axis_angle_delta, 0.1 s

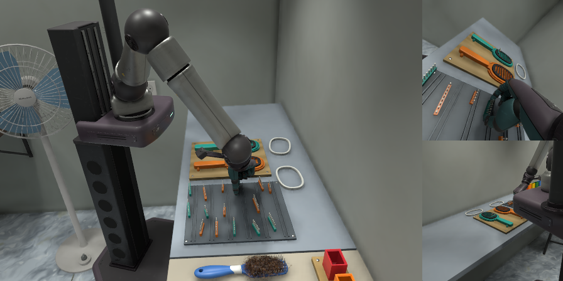R 437 -97 25, -1 0 -100, -8 100 0, 20, tips 15 22 125, 15 71 126, 6 43 72, -10 40 65, -22 40 58. Base. Camera 604 -876 647, -26 83 -49, 96 27 -6

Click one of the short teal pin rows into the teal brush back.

position: -0.1 0.4 2.2; gripper: 1.7; thumb: 0.0 0.2 0.0; index: 0.0 -0.2 0.0; middle: 0.0 0.0 0.0; ring: 0.0 0.0 0.0; little: 0.0 0.0 0.0
base: 0.0 0.0 0.0
